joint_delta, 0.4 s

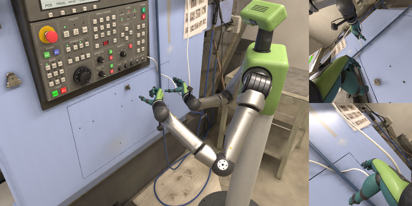R joints 22 5 -59 100 -81 -104 148, 522 -79 361, 99 -14 -2, -13 -95 27, 96, tips 15 -12 123, 21 106 124, 4 106 125, -12 107 122, -28 103 103. L joints 12 43 -5 112 -70 43 36, 563 205 432, 94 -35 0, 35 94 0, 39, tips 15 -9 124, 15 -84 125, 7 -43 74, -10 -41 66, -22 -40 59. Camera 99 1254 1069, 32 -80 -51, -93 -36 -1

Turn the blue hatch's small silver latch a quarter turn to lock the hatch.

R465491510528466501479500t500500500i500500500m500500500r500500500l500501500 L500500500500500500500501t500500500i500499500m500500500r500500500l500500500
